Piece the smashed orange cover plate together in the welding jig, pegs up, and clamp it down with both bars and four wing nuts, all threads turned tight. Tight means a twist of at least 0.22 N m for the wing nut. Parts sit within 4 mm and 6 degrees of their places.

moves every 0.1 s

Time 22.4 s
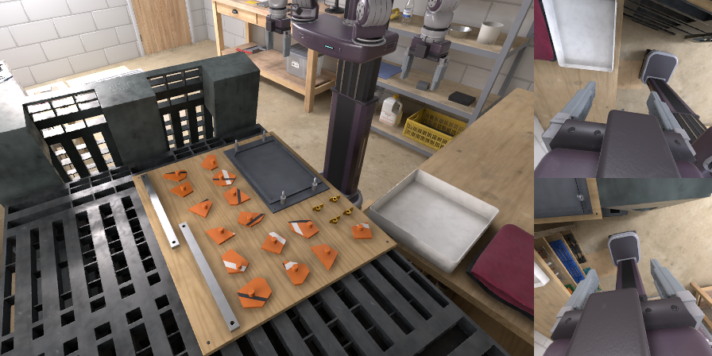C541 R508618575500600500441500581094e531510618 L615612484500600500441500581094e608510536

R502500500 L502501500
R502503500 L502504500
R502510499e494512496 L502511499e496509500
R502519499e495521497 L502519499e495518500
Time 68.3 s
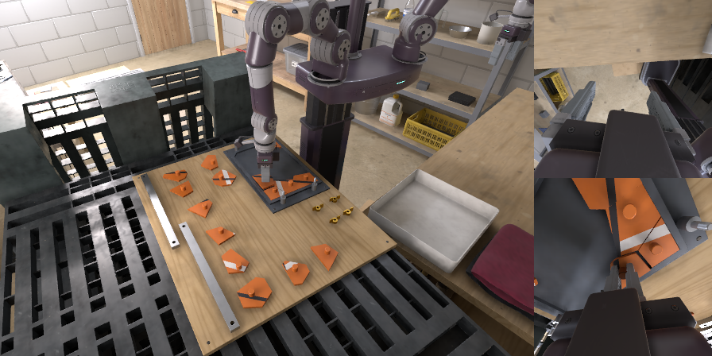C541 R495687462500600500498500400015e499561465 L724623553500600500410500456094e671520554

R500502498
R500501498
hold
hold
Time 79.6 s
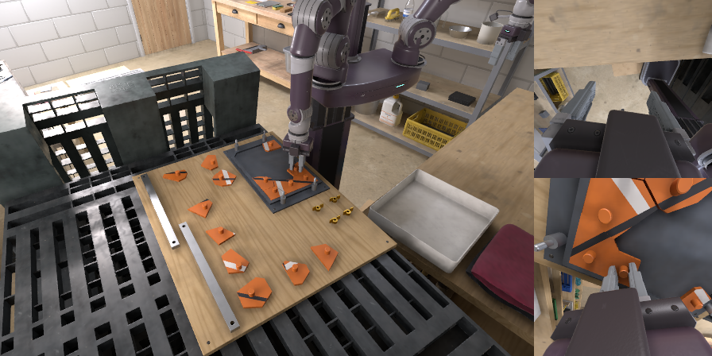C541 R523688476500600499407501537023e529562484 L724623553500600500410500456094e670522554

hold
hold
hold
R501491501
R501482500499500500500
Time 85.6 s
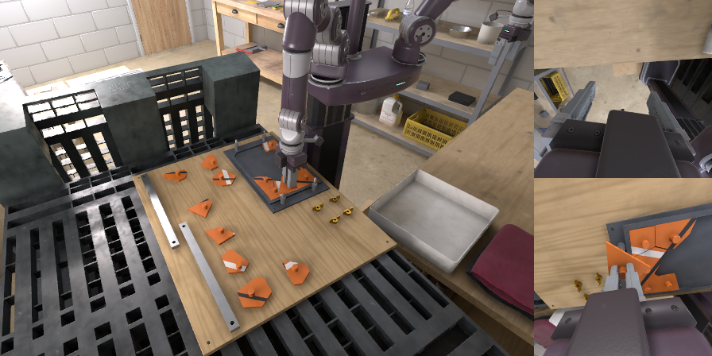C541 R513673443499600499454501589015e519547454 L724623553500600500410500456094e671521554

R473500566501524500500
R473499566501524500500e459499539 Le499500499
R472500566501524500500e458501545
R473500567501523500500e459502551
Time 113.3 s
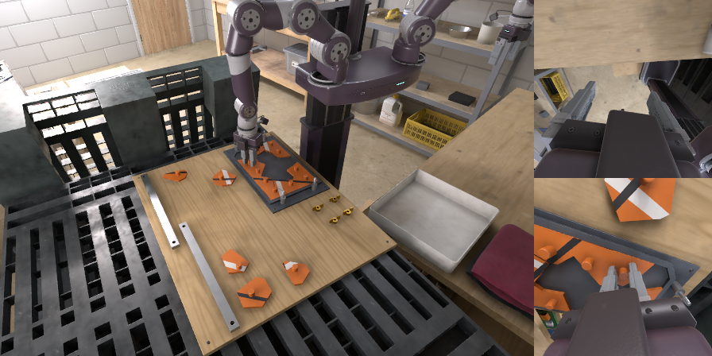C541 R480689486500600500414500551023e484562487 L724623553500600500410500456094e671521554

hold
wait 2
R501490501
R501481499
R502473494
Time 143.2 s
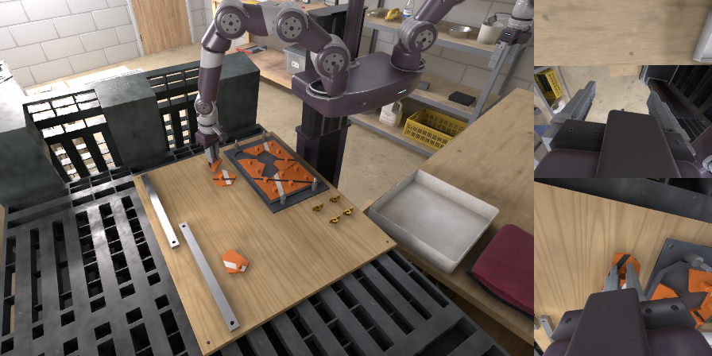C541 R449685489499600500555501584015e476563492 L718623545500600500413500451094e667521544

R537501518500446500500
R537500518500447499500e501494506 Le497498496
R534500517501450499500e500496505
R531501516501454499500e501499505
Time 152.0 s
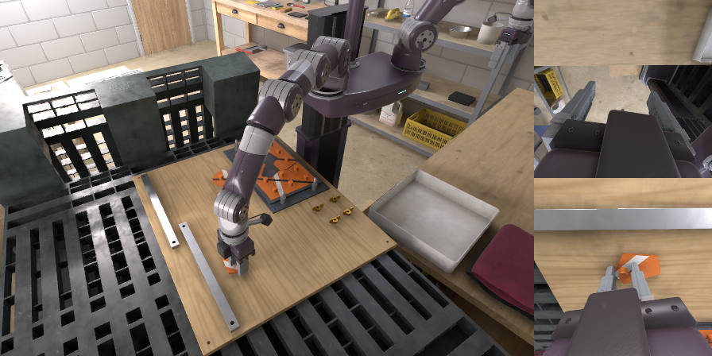C541 R475690374499600499436500577023e506592426 L718623545500600500413500451094e666521544

hold
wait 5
R502498504
hold
hold
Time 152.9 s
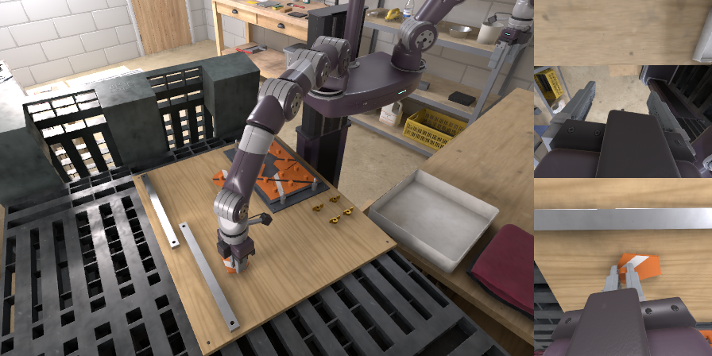C541 R476690375499600499436500577015e506591426 L718623545500600500413500451094e666521544

hold
R502490507500497500500
R503480513500494500500
R505471523500489500500
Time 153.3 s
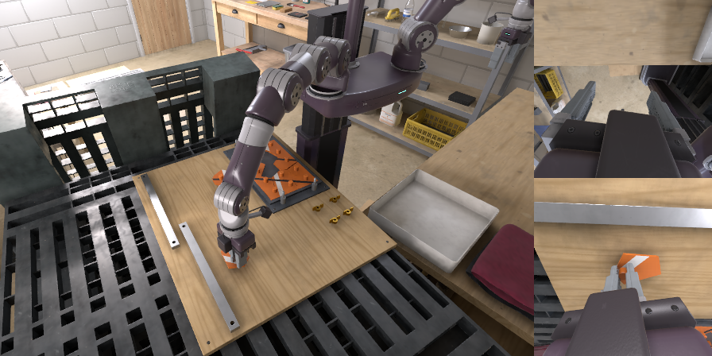C541 R476685377499600499432500573015e506585426 L718623545500600500413500451094e666521544

R508469533500484500500
R510475545501477500500
R512485556501471500500
R514493564501466500500
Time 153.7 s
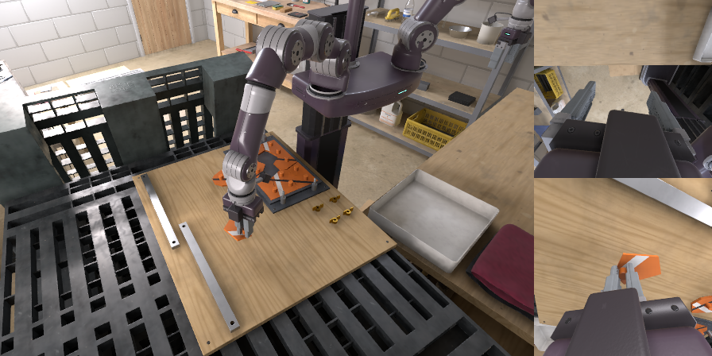C541 R480677393499600498413500550015e506565433 L718623545500600500413500451094e666521544

R515497568501464500500
R516500570502462500500
R516500570502462500500
R516500571502462500500
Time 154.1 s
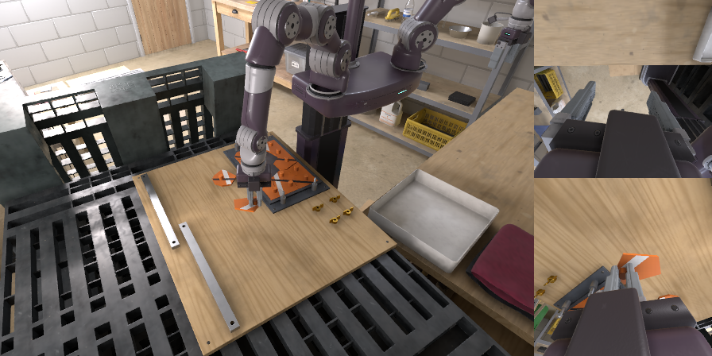C541 R488676425499600499400499491015e505553443 L718623545500600500413500451094e666521544

R516500571501462500500
R516501571501462500500e485495521 Le497498494
R516501570501463500500e482498523
R517501569500463499500
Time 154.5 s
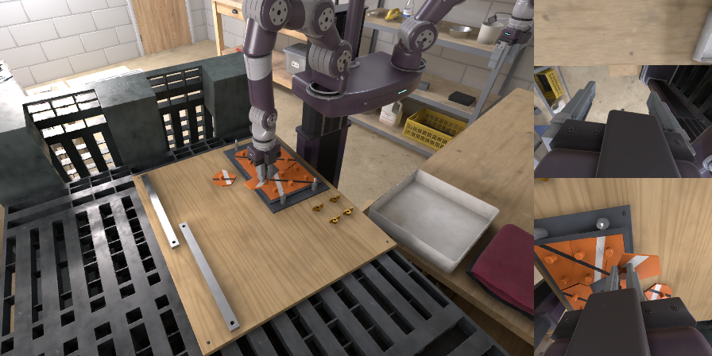C541 R495676453500600499420499441015e499549455 L718623545500600500413500451094e666521544

R515501567500464500500
R513503560501468501500
R511507551502473501500
R509514540502479500500
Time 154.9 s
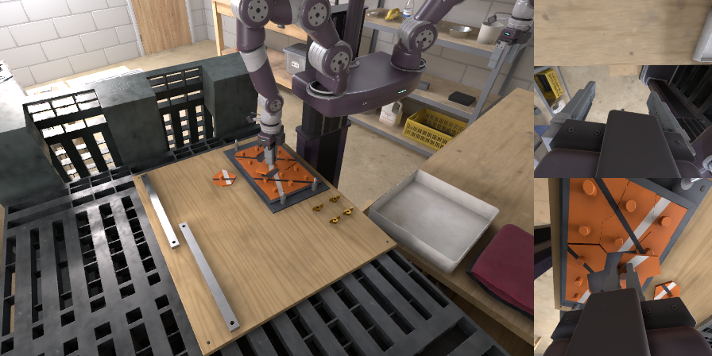C541 R501678475500600499452499412015e490552472 L718623545500600500413500451094e667521544

R506519529501485500500
R503518518501491500500
R502514510
R501508504500499501500
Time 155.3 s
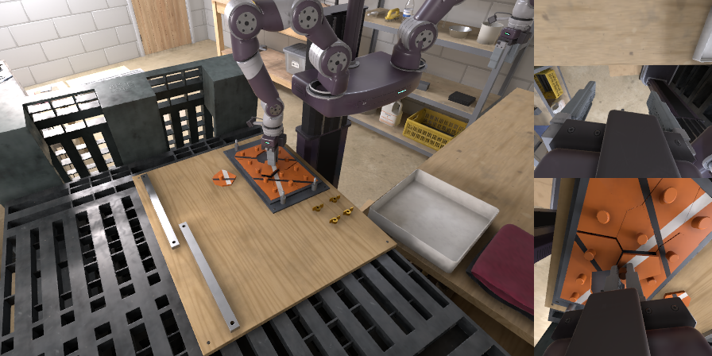C541 R502685481500600500462500407015e484560478 L718623545500600500413500451094e667521544

hold
hold
R500500503
hold
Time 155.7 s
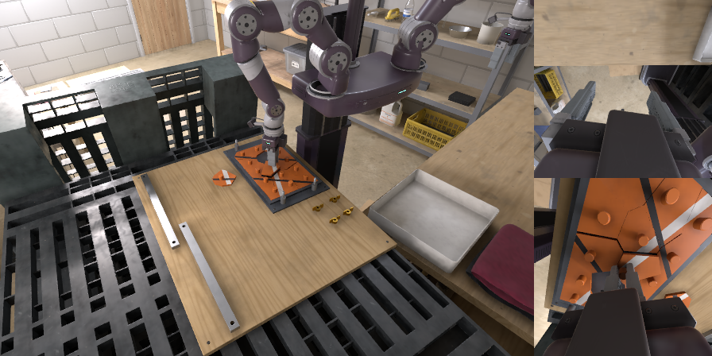C541 R503685481500600499462499407015e484561479 L718623545500600500413500451094e667521544

hold
hold
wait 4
R500501502
R499501502
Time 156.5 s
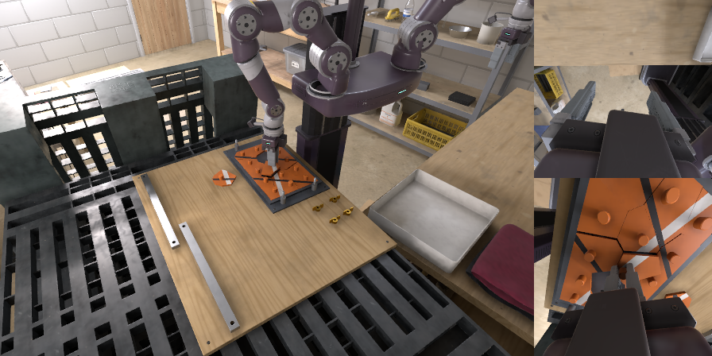C541 R502685481500600499462499407015e484562479 L718623545500600500413500451094e667521544

hold
hold
hold
R501501502
R501503502
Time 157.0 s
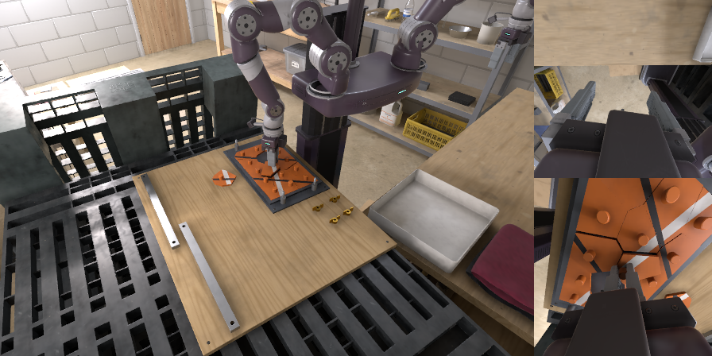C541 R502686481500600499462499407015e484562479 L718623545500600500413500451094e667521544

R500504502
R500504502
R501504503
R501504503
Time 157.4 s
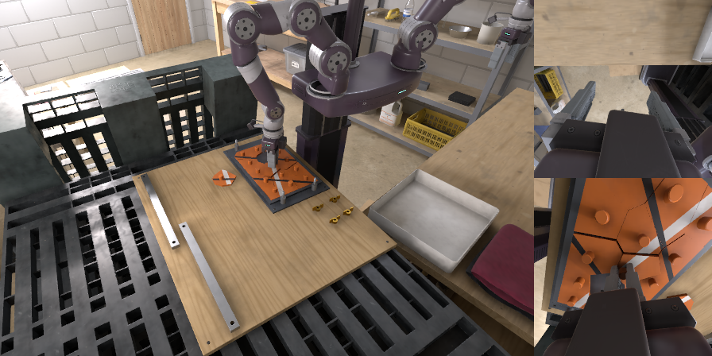C541 R502687481500600499462499407015e483564479 L718623545500600500413500451094e667521544

R501504502
R500503502
hold
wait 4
R500501502
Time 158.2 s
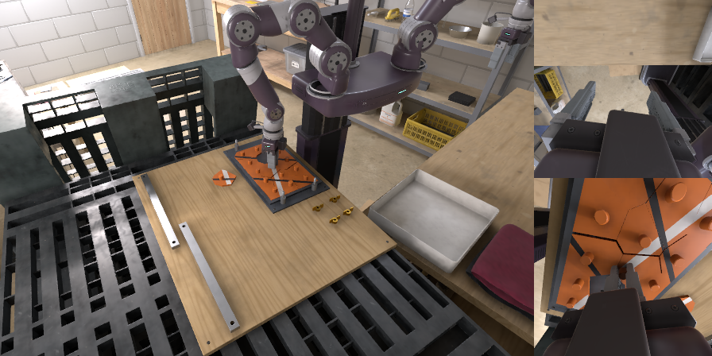C541 R502688481500600499462499407015e483565479 L718623545500600500413500451094e667521544

hold
hold
R500500503
hold
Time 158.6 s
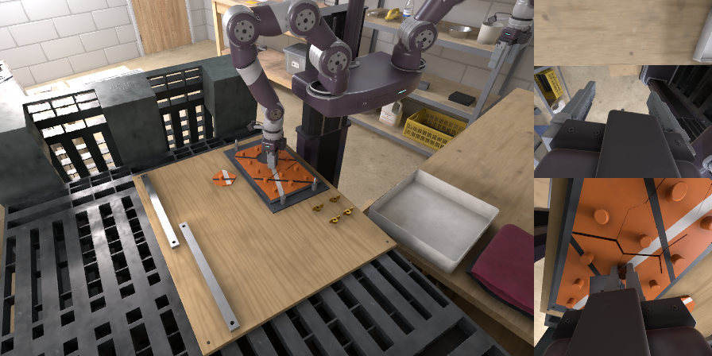C541 R502689481500600499462499407015e482565479 L718623545500600500413500451094e667521544

R500500502
R500500502500500500510
R500500502500500500508
hold
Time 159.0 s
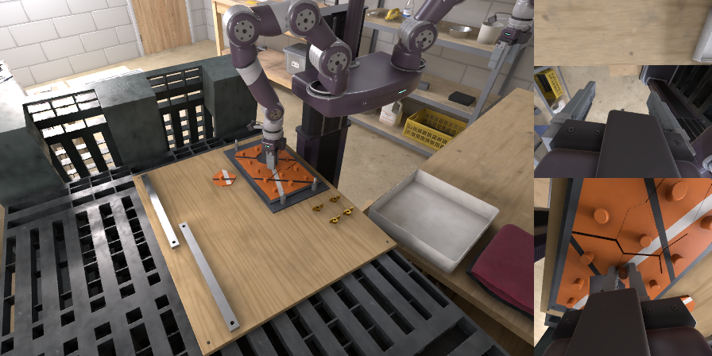C541 R502689481500600500462499407023e482565479 L718623545500600500413500451094e667521544

hold
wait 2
R500492502
R500483502
R495475500
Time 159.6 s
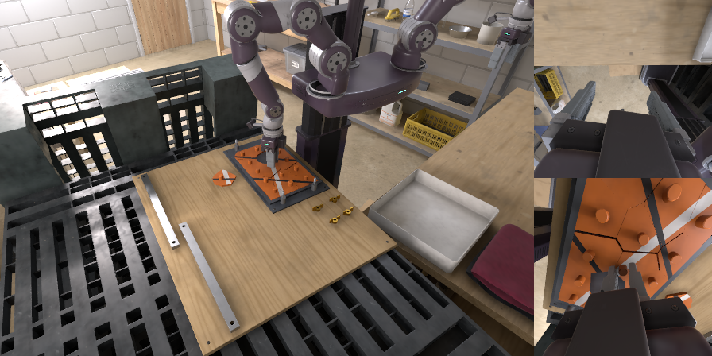C541 R502685481500600500462500407023e484561479 L718623545500600500413500451094e667521544

R488472498500501500540
R478479495500502500540
R467489491500503499540
R453496486500504500515
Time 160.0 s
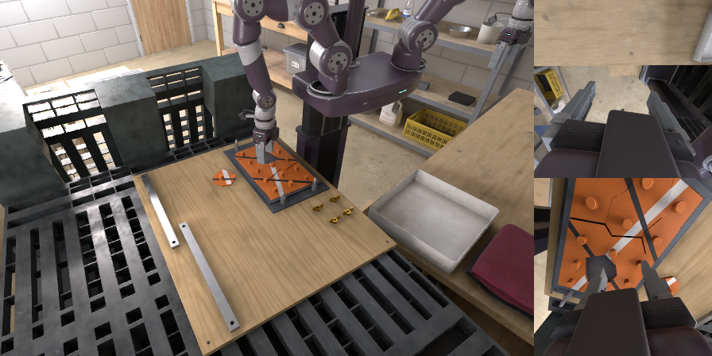C541 R493676479500600500460500408063e488550479 L719623545500600500413500451094e667521544

R444499483500505500500
R440500481499506500500
R441500481499506500500
R451500485499505501500
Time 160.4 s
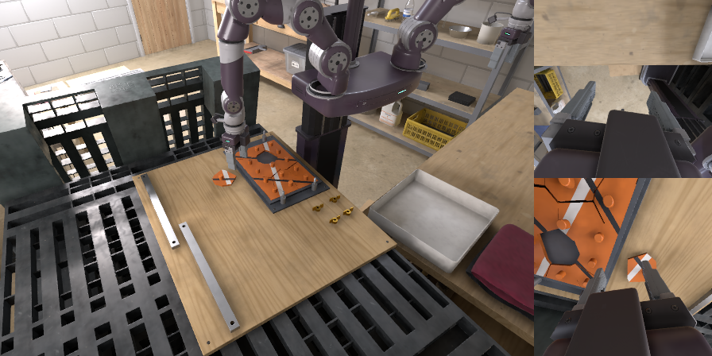C541 R472676472500600500454500411067e485551477 L718623545500600500413500451094e667521544

R461499490500503501500
R473499494499502501500
R484500497
R493500500
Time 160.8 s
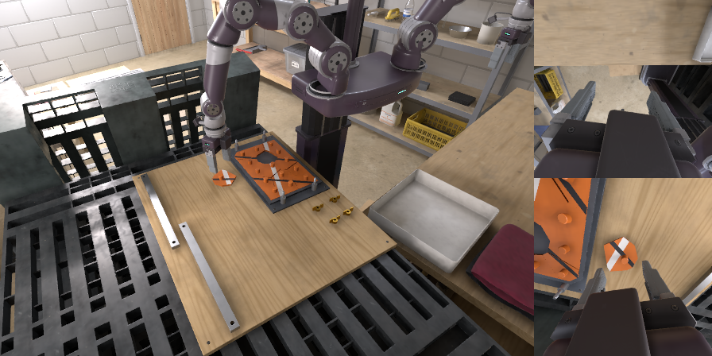C541 R456676468500600500450500414067e482554476 L718623545500600500413500451094e667521544

hold
hold
hold
hold
R501512501500501500464
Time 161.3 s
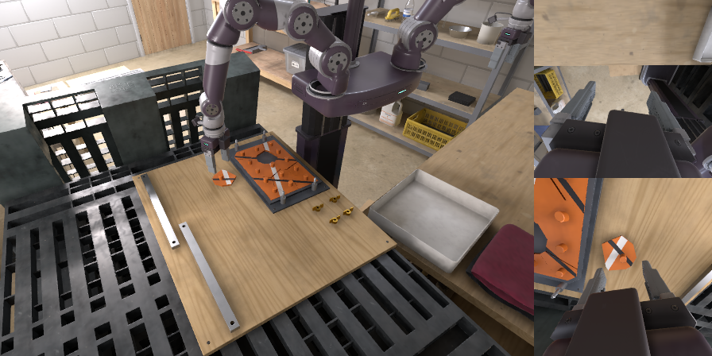C541 R455676468499600500450499414067e482554477 L718623545500600500413500451094e667521544

R501524501
R501527501501500500500
R501523502
R501519502
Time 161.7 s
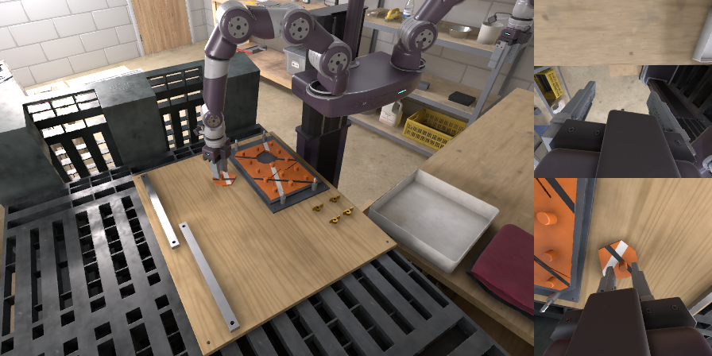C541 R455686467500600501449501414031e479563475 L718623545500600500413500451094e667521544

R501516502
R501509502
hold
hold
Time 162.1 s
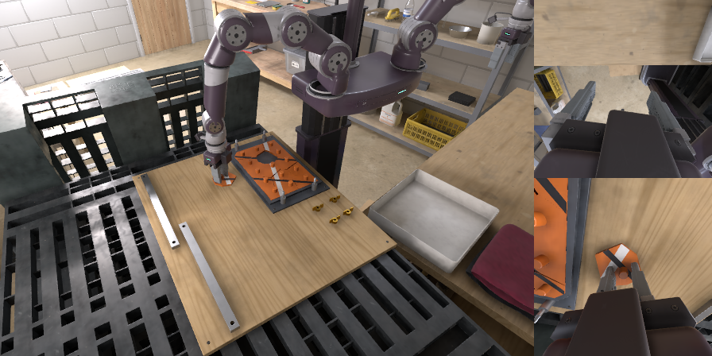C541 R455690467500600501449501414031e477566474 L718623545500600500413500451094e667521544

R501500501499500500470
hold
R500500502500500500500
hold
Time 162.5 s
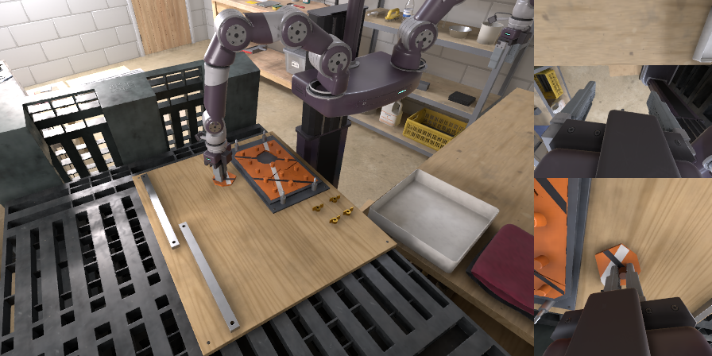C541 R455690467499600501449500414015e477566474 L718623545500600500413500451094e667521544

hold
hold
R505491505
R510480509500501500500
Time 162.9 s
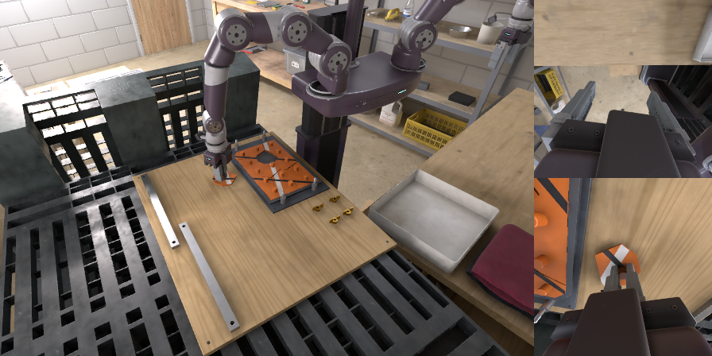C541 R456689468499600501449500414015e478565475 L718623545500600500413500451094e667521544

R519468515500502500500
R528463522499503500500
R538467530499503499500
R546477536500504499500
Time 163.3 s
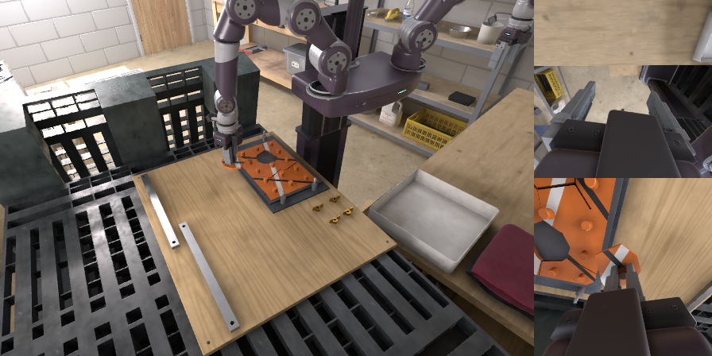C541 R467675476498600500446499416015e485550481 L718623545500600500413500451094e667521544

R549495539500504499500e502491517 Le495498495
R549511538499504499500e491509518
R542523532499504499500
R533527527
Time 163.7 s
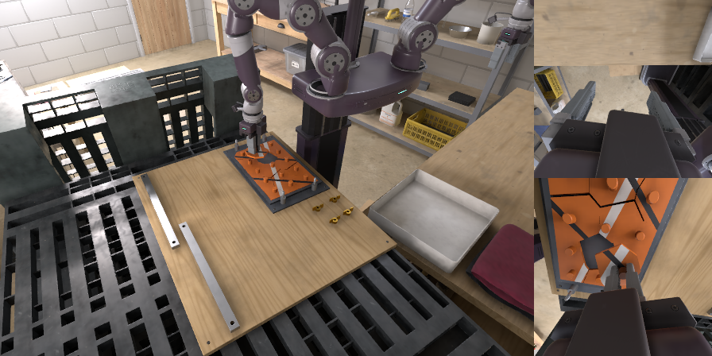C541 R487678490499600499441498419015e484551492 L718623545500600500413500451094e666521544

R524524519501502500500
R515518513501502500500
R508510507
hold
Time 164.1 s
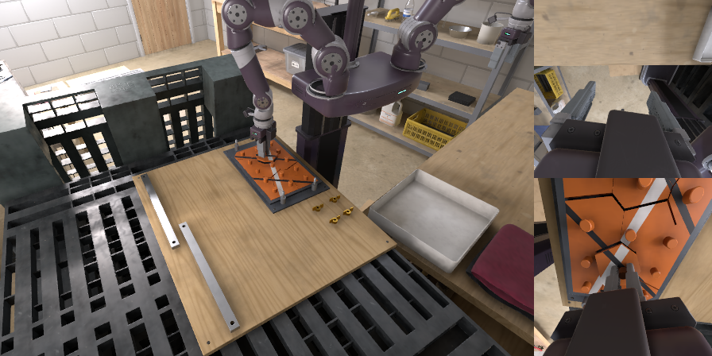C541 R494685495499600499439499421015e480560497 L718623545500600500413500451094e666521544

hold
hold
hold
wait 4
R501502502
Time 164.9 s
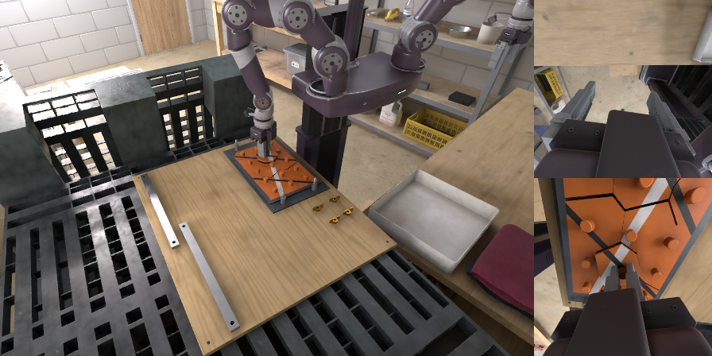C541 R494685495499600500439499421015e480560497 L718623545500600500413500451094e666521544

R501503502
R501504502
R501504502
R501504502
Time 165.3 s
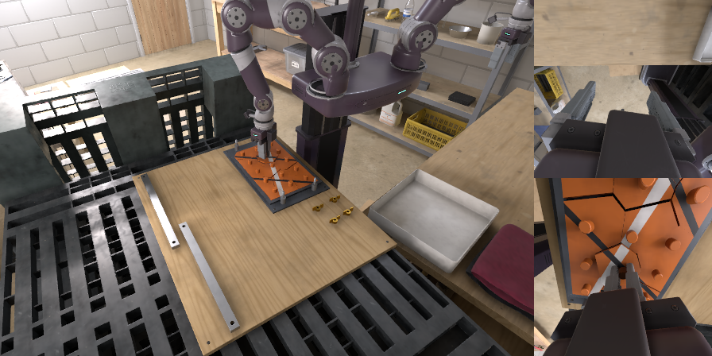C541 R494687495499600500439499421015e480562497 L718623545500600500413500451094e666521544

R501504502
R500504502
R500504502
hold
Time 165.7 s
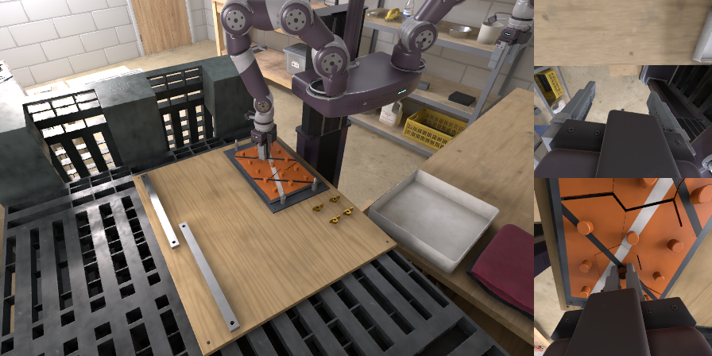C541 R494689495499600500439499421015e479564497 L718623545500600500413500451094e666521544

hold
hold
R501500502500500500510
R501500502500500500508
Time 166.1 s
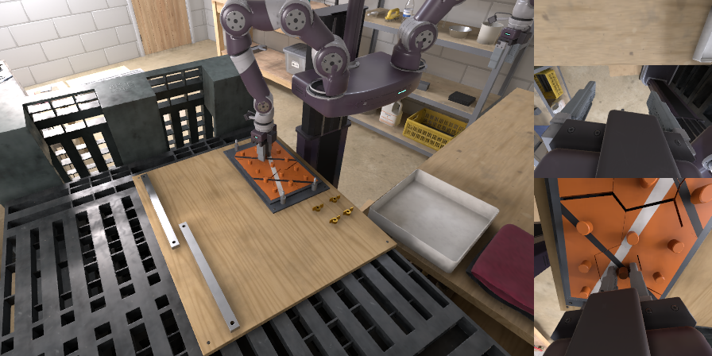C541 R494689495499600500439499421024e479564497 L718623545500600500413500451094e666521544

hold
hold
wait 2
R500492502
R499483502
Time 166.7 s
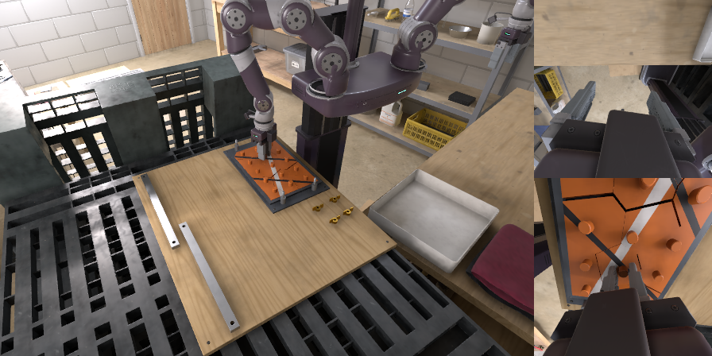C541 R494686495499600500439499421023e479563497 L718623545500600500413500451094e666521544

R495475500
R490473498499501500500
R481480495499502500500
R471490492499504500500
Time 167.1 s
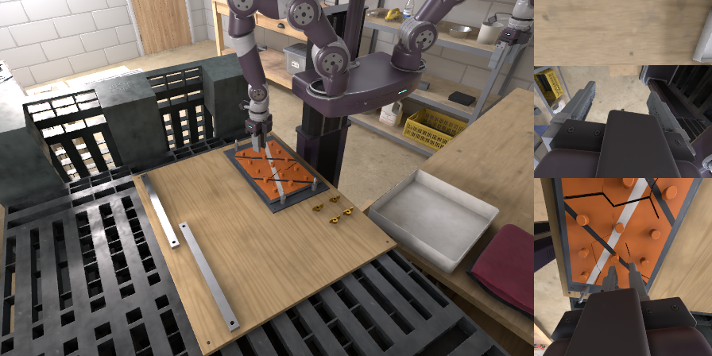C541 R489677493499600499437499422023e484551496 L719623545500600500413500451094e666521544

R459497487499505501500
R450499484500506502500
R442500481500507502500
R438499479499507503500
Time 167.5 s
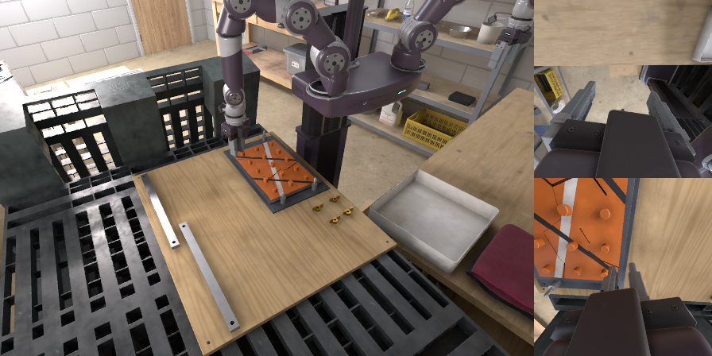C541 R466677486497600501430498428023e482551489 L718623545500600500413500451094e666521544

R436499478496507503500
R435499479493508503537
R436499480494508503500
R436499480496508503500
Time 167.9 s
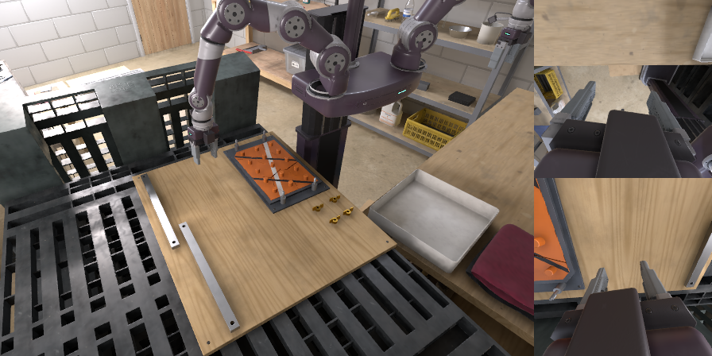C541 R439676477493600495423491437060e478557486 L718623545500600500413500451094e667521544

R436500480497508504500
R436500480498508504500
R440500481498507504500
R445500483498506503500
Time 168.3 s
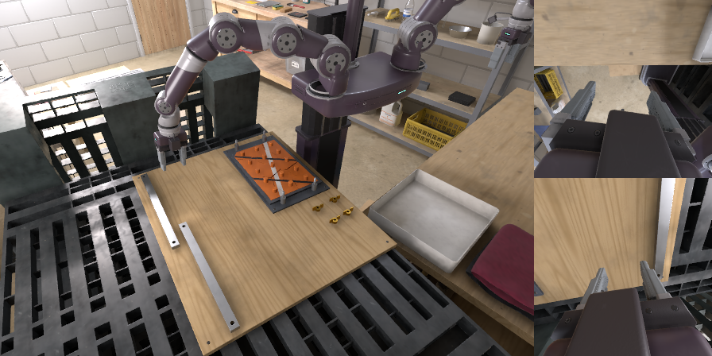C541 R412676468489599493417487446060e471570482 L718623545500600500413500451094e667521544

R455500487498505503500
R465500491499504503500
R477500495499503503500
R487500498499502502500
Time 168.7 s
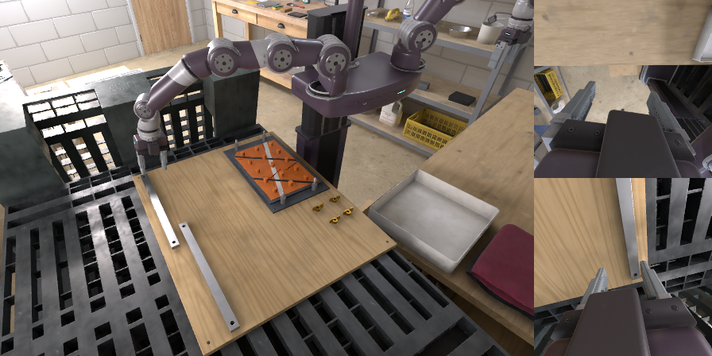C541 R399676464486599493414485451060e468586480 L718623545500600500413500451094e667522544

R495500501
R500500502
hold
hold
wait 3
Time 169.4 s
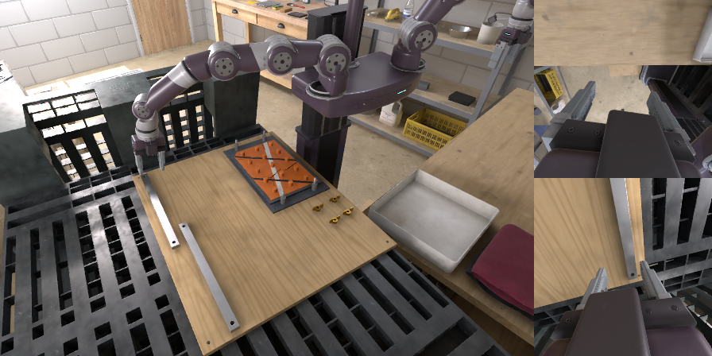C541 R397676463485599493414484451060e468589480 L718623545500600500413500451094e667521544

R504499502
hold
hold
hold
R504502498
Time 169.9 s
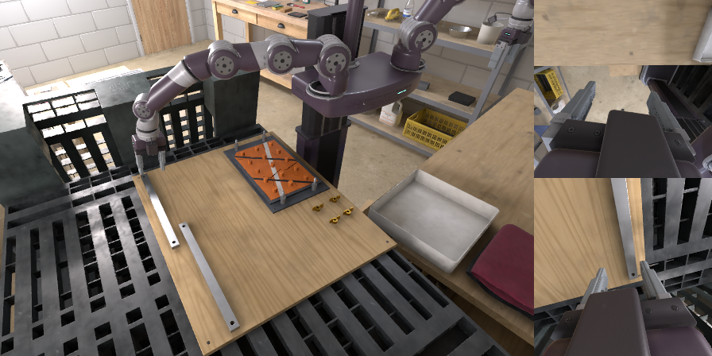C541 R398676463485599493414484451060e468588480 L718623545500600500413500451094e667521544

R506504492
R510507482
R513510473500500500476
R517513464
